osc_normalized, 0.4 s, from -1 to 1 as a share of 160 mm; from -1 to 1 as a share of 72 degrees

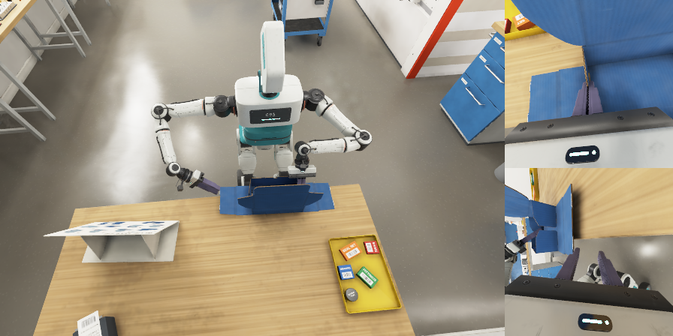R 385 -301 788, 22 78 -59, -16 -57 -81, 45. L 482 127 828, 59 -2 -81, -3 -100 0, 2. Base. Camera 1017 -133 1960, -54 2 -84, 7 100 -2

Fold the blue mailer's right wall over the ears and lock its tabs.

[0.040, 0.309, 0.331, 0.005, -0.001, 0.041, 0.29, 0.000, 0.000, 0.000, 0.000, 0.000, 0.000, 1.00, 0.000, 0.000, 0.000]
